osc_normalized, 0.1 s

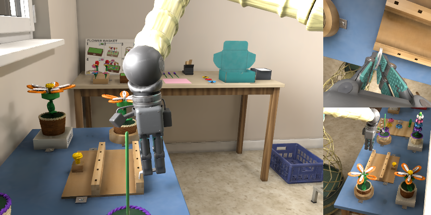R 598 -25 65, -10 -1 -99, 24 -97 -2, 11. Camera 516 585 377, 10 -96 -27, -99 -11 2

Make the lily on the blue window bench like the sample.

[0.008, -0.021, 0.058, -0.006, -0.001, 0.035, 1.00]
